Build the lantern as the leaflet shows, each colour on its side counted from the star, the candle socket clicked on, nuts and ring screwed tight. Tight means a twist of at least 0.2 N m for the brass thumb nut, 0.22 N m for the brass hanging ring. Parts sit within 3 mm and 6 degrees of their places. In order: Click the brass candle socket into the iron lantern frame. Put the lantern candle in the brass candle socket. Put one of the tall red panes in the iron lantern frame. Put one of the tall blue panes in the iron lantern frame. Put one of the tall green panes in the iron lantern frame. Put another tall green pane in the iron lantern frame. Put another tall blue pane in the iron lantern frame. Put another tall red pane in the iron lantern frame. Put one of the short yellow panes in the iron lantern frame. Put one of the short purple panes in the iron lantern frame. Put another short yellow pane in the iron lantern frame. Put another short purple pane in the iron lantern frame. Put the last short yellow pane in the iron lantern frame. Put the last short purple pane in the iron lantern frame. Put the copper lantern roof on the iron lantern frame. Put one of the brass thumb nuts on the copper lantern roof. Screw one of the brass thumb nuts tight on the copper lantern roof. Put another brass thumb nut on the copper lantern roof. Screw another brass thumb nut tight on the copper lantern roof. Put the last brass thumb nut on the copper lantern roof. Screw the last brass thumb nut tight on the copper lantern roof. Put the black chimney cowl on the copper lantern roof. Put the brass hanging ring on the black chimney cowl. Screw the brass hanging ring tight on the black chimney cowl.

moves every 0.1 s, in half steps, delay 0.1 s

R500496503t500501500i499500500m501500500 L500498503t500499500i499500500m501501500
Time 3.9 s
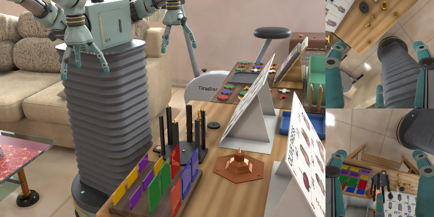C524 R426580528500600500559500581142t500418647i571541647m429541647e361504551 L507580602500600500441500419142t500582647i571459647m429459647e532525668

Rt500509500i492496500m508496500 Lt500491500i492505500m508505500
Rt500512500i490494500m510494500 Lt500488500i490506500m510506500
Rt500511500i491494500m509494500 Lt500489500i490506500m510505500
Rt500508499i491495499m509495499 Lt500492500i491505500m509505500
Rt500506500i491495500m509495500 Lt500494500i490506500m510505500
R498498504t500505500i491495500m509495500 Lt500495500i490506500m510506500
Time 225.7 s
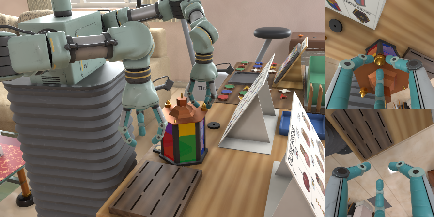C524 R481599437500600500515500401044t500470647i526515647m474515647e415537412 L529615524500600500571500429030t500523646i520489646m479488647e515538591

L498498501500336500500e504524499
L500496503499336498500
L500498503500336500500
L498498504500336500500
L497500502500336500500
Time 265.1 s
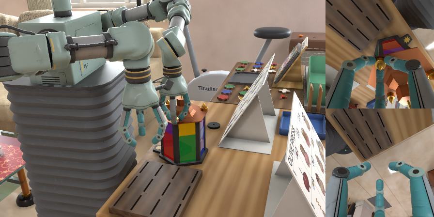C524 R481599437500600500515500401044t500470647i526515647m474515647e415537412 L502618502500600500419500559023t500520645i515490645m482491646e507534569

L500480503500426500500
L500476503500380500500
L498480504500350500500
L498488504500340500500i502499500m500500499
L500494503499336498500t500501501i503499501m499499501
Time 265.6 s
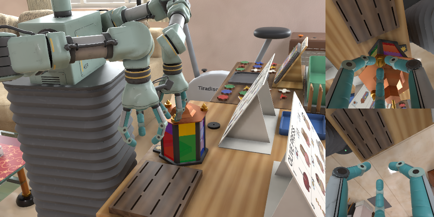C524 R481599437500600500515500401044t500470647i526515647m474515647e415537412 L502615502500600501400500501023t500521645i516490645m482491645e507533569

L500496503499336498500t500502501i504498501m498498501
L497498502499336498500t500502501i503499501e506518501
L497498502500336500500i502499501m498498501
L497498502500336500500
L500498503500336500500t500501500
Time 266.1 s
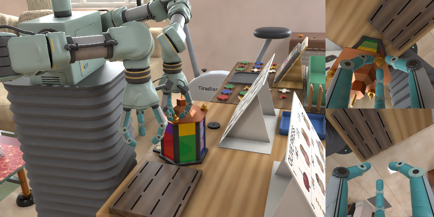C524 R481599437500600500515500401044t500470647i526515647m474515647e415537412 L502615502500600500465500406029t500522646i520488646m480489646e508535570

L500498503499336498500
L500498503499336498500
L497496502499334498500
L497496502500334500500
L497498502500336500500
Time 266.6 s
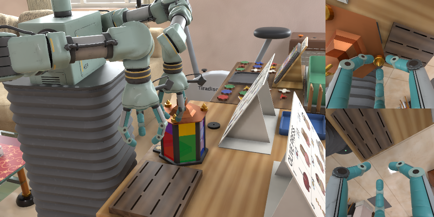C524 R481599437500600500515500401044t500470647i526515647m474515647e415537412 L502615502500600500561500421030t500523646i520488646m480488647e509537570

L498498504500336500500
L498498504500336500500
L498498504500336500500
L497498502500336500500
L498500501500336500500
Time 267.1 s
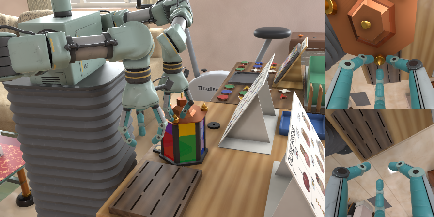C524 R481599437500600500515500401044t500470647i526515647m474515647e415537412 L502615503500600500595500532030t500523646i520488646m480488647e510541571

L498502501500334500500
L500508503502334499500
L498514504500336500500e507546500
L498514504500362500500t500495500i496502500m504502500e506542498
L498512504499410498500
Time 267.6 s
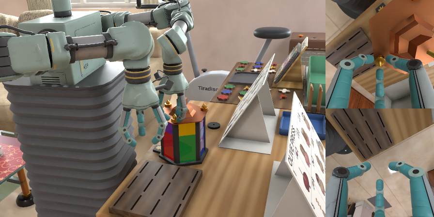C524 R481599437500600500515500401044t500470647i526515647m474515647e415537412 L502617502500600500514500599029t500522646i519489647m480489647e511547572

Lt500499500i499501500m502501500
Lt500495497i493504496m507504496
L498498501500522500500t500491495i488507493m512507493
L498498501500574500500t500488495i485509492m514509492
L498496501500620500500t500485493i481511489m519511489
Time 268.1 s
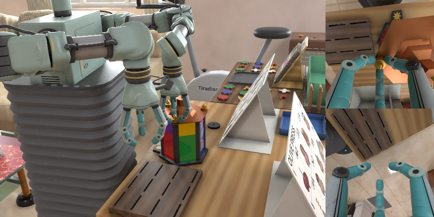C524 R481599437500600500515500401044t500470647i526515647m474515647e415537412 L502618502500600500507500600020t500519645i515491645m484492645e511548572

L498496501500650500500t500482491i479513487m522511487
L498496501500660500500t500483491i480513487
L500496503498664501500t500483491i483512489m521508488
L500496503498664501500t500485492i483512489m519508489
L501496502500664500500i484512490
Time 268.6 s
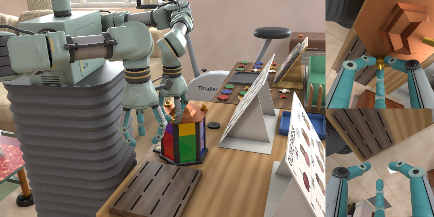C524 R481599437500600500515500401044t500470647i526515647m474515647e415537412 L502618503500600500585500553019t500518645i514491645m485492645e510543571

L500496500500664500500t500486493m518509490
L500496500500666500500i483512489
L498496501500666500500
L500496500500666500500
L500496500500664500500
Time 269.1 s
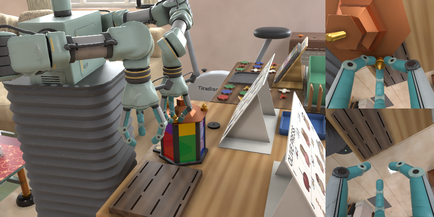C524 R481599437500600500515500401044t500470647i526515647m474515647e415537412 L502618503500600501578500437019t500518645i515491645m485492645e509539570

L500496500498664501500
L498496501498664501500
L498496501498666501500
L498496501500666500500
L497496500500666500500
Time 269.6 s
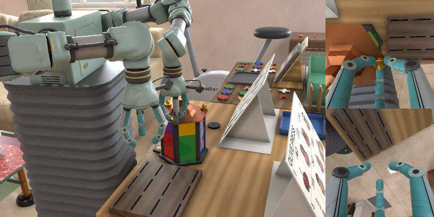C524 R481599437500600500515500401044t500470647i526515647m474515647e415537412 L502618503500600500477500403019t500518645i515490645m485491645e508537569

L497496500500664500500t500487494i484513490m518509490
L497496500498664501500
L497496500498664501500
L497496500498666501500
L497496500500666500500t500488494i486512491m518508490
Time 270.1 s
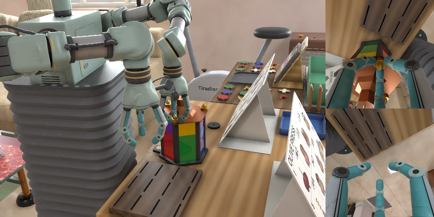C524 R481599437500600500515500401044t500470647i526515647m474515647e415537412 L502618503500600500405500468019t500518645i514491645m484492645e507535569

L496496501500666500500
L497496502500638500500t500493497i493506496m510504496
L497496502500590500500t500499500i499500500m500501500
Lt500501500i501499500m499499500
Lt500502500i502499500m498499500
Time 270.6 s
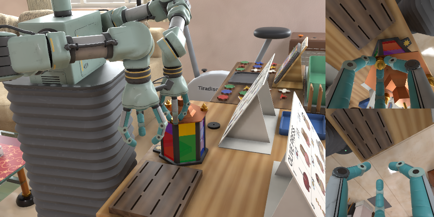C524 R481599437500600500515500401044t500470647i526515647m474515647e415537412 L502618502500600500417500556021t500520646i515490646m483492646e507534568

hold
hold
L498492501500474500500
L498480501500426500500t500499500
L498476501500380500500
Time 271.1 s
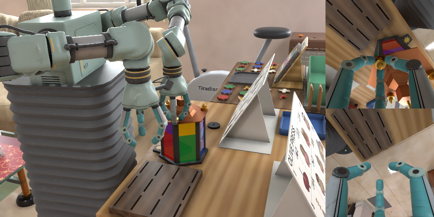C524 R481599437500600500515500401044t500470647i526515647m474515647e415537412 L502617502500600500413500549025t500521646i517489645m481491646e507533568

L498480504500352500500
L498488504500340500500t500500499i501500500m500499500
L498494504499336498500t500502500i502499500m499499500
L500496503499336498500i503499501m499498501
L498498504499336498500t500502501m499498500
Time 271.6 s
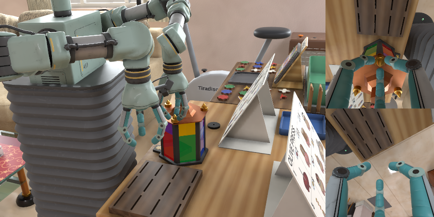C524 R481599437500600500515500401044t500470647i526515647m474515647e415537412 L502615502500600500409500458026t500521645i518489646m481490646e507533569

L497498502499336498500t500502501m499499500
L497498502500336500500
L497498502500334500500i501500500
L500498503500334500500e506520501
L500498503499336498500
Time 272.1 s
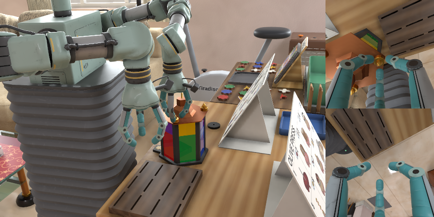C524 R481599437500600500515500401044t500470647i526515647m474515647e415537412 L502615502500600500499500400030t500523646i520489646m480489646e508534569

L500498503499336498500
L498496504499336498500
L497496502500336500500
L497496502500336500500
L497498502500336500500
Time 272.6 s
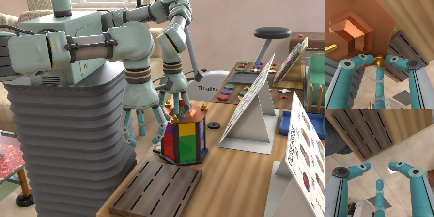C524 R481599437500600500515500401044t500470647i526515647m474515647e415537412 L502615502500600500589500455030t500523647i520489646m480489646e509537570

L500498503500334500500
L498498504500334500500
L500500503500334500500
L497504502500336500500
L497510502500336500500
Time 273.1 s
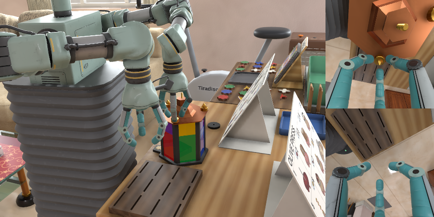C524 R481599437500600500515500401044t500470647i526515647m474515647e415537412 L502615502500600500579500562030t500523647i520489646m480489646e510541571

L497514502499336498500
L498516504500362500500t500495500i496502500m504502500
L500510503500410500500
L500504503500456500500t500498500i498501500m501501500
Lt500495498i494504497m506503497
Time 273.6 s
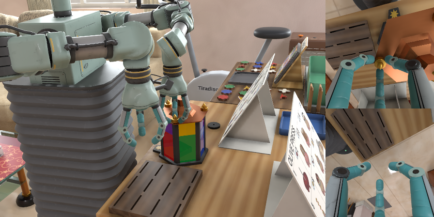C524 R481599437500600500515500401044t500470647i526515647m474515647e415537412 L502618502500600500499500600023t500520647i517490646m483490646e511545571

Lt500491495i488507494m511506494
Lt500490495i488507494m512506494
Lt500489495i487507493m512507494
Lt500488495i485508492m514508493
Lt500487494i484508491m515509492
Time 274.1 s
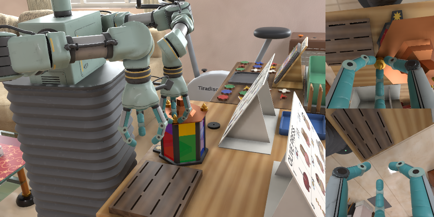C524 R481599437500600500515500401044t500470647i526515647m474515647e415537412 L502618503500600500495500600019t500519646i516491645m485491645e511546571

hold
L497496502500508500500m514509492
L498496501500550500500
L498496501500598500500
L498496501500638500500t500490496i489507494m511506494
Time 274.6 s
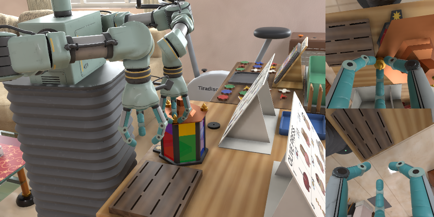C524 R481599437500600500515500401044t500470647i526515647m474515647e415537412 L502618502500600500508500600019t500519646i515491645m485493645e510545571

L498496501500656500500t500491496i491507495m510504495
L500496503500662500500t500490495i490508494m513505494
L500496503498664501500t500488494i488509493m514505493
L500496503498664501500t500487494i486509492m515507492
L498496501498664501500
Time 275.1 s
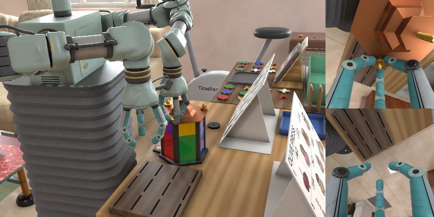C524 R481599437500600500515500401044t500470647i526515647m474515647e415537412 L502618503500600500595500533019t500518646i515491645m485492645e509541570

L498496501500664500500i485510491
L498496501500666500500
L498496501500666500500
L500496500500666500500
L500496500498664501500
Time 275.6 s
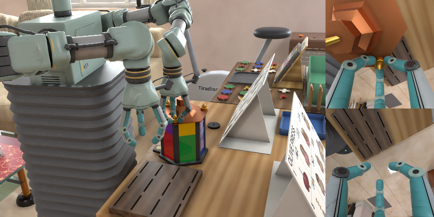C524 R481599437500600500515500401044t500470647i526515647m474515647e415537412 L502618503500600501578500437019t500518645i515491645m485492645e508538569

L498496501498664501500
L498496501498664501500t500490495i488511492m514507492
L498496501500666500500
L498496501500666500500
L498496501500666500500
